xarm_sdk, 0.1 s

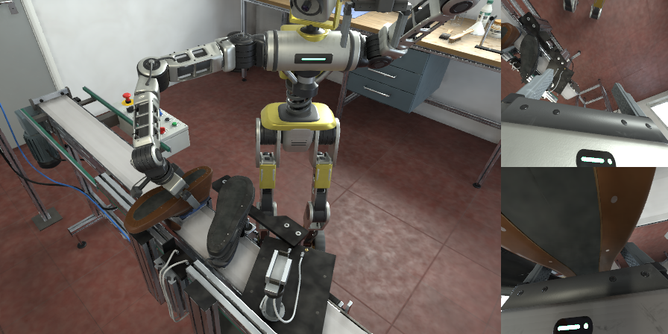R 405 -404 107, -28 28 -92, -71 -71 0, 110. L 343 77 549, 0 0 -100, 0 100 0, 110. Camera 1134 -218 842, -76 2 -65, 2 100 1
right.set_servo_cartesian([404.8, -404.2, 107.4, -180.0, 23.7, -44.9])
right.set_gripper_position(850)
left.set_servo_cartesian([342.9, 77.0, 548.9, 180.0, 0.0, -180.0])
left.set_gripper_position(850)

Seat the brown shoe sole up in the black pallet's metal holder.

right.set_servo_cartesian([404.9, -404.3, 107.8, -180.0, 23.7, -44.9])
right.set_gripper_position(541)
left.set_servo_cartesian([342.9, 77.0, 549.0, 180.0, 0.0, -180.0])
